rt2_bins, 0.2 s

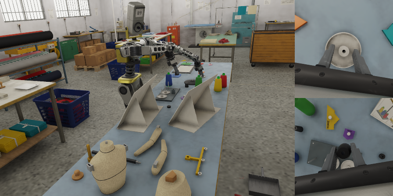R 477 -177 231, 34 16 -93, 43 -90 0, 33. L 596 474 21, 31 20 -93, 55 -84 0, 44. Base. Camera 880 -1898 712, -34 86 -37, 94 34 -6

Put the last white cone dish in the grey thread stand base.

0 128 128 128 128 128 128 202 129 128 127 128 128 128 152 128 128 128
